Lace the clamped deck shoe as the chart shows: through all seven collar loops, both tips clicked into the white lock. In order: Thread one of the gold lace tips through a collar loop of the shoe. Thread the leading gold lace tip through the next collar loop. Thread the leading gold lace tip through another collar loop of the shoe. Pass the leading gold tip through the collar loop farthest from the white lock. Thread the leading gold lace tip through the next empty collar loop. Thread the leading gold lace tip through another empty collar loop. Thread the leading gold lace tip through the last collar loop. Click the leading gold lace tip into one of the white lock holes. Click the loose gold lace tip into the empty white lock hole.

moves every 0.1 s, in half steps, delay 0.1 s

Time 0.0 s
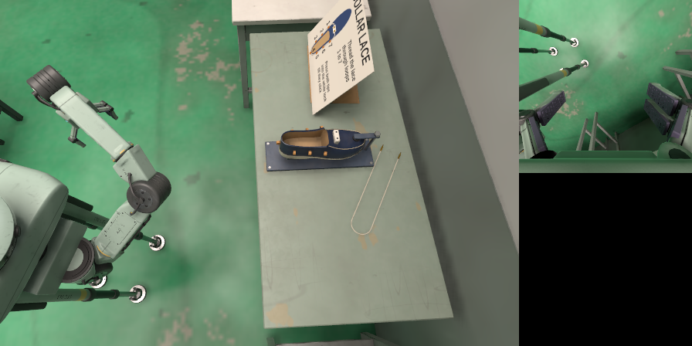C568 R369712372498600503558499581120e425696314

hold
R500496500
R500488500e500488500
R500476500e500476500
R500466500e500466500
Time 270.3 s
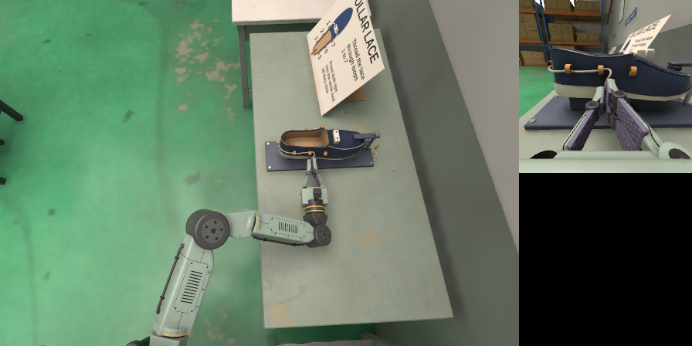C568 R546734350500500600600500500002e468689287

R501502502500500500500
hold
hold
hold
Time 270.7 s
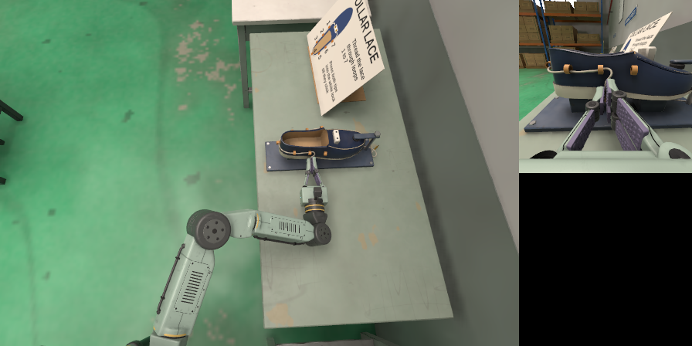C568 R546734350500500600600500500002e468689287

R501500502
R501500504
R501500504
R501500504
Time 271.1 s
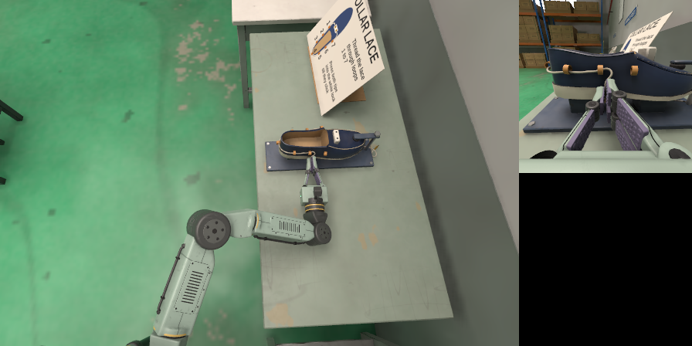C568 R547734351500500600600500500002e468689287

R499500504
hold
R499500502
hold
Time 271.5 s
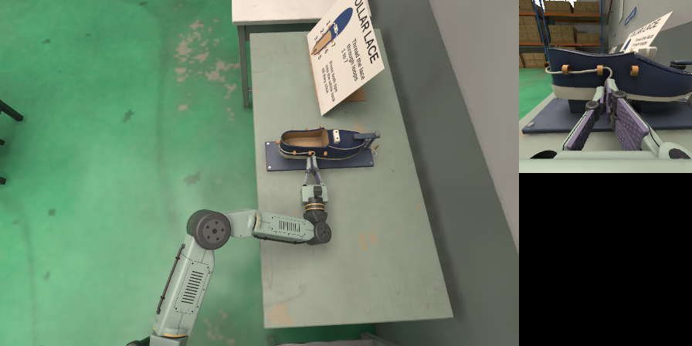C568 R547734351500500600600500500002e468689287

hold
R499500504
R500500506
R500500508
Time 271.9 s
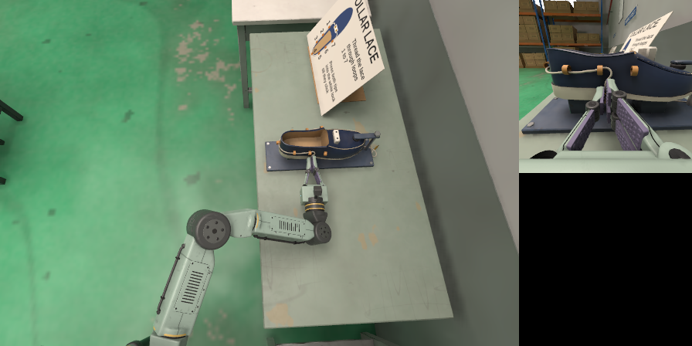C568 R547734351500500600600500500002e468689287

hold
R498500509
R498500509500500500509
R499500511
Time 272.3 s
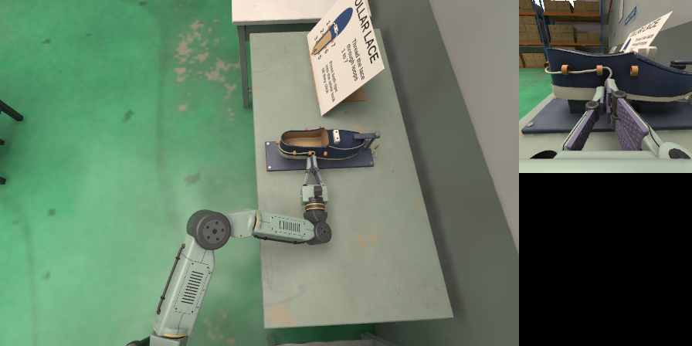C568 R547734351500500600600500500003e468689287

hold
hold
R499500513
hold
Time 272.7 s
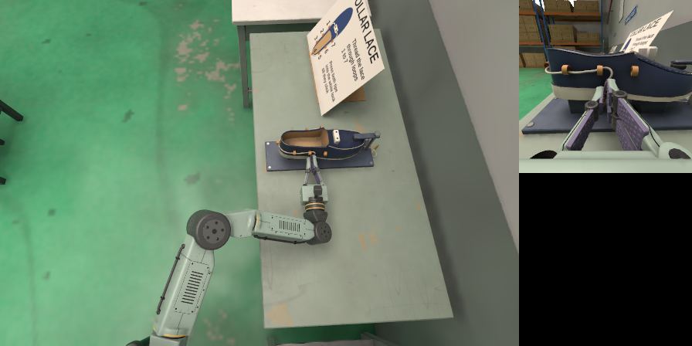C568 R547734351500501600600500500003e468689287

hold
hold
hold
hold
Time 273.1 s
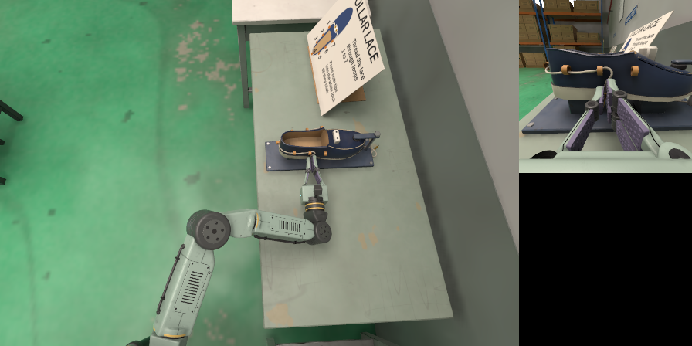C568 R547734351500501600600500500003e468689287

R501500510501500504500
R500500508502500508500
R500500506501500512500
R500500506501502512500
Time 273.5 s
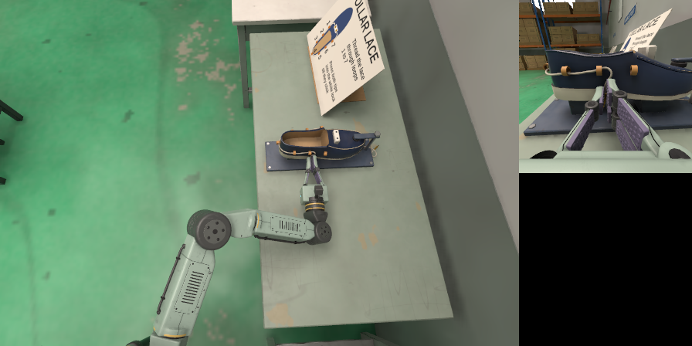C568 R547734351500500600600505500003e469688287

R500500506500500515500
R499500504500500515500
R501500504501500510500
R501500504502500506500
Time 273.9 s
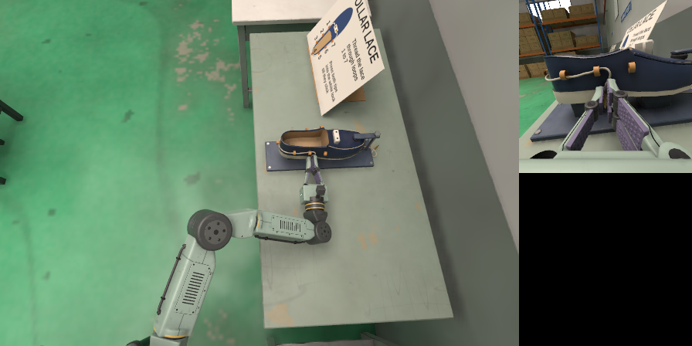C568 R547734352500500600599515500004e469687286

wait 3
R499500504
R500500506
R500500508
R500500508
R501500510
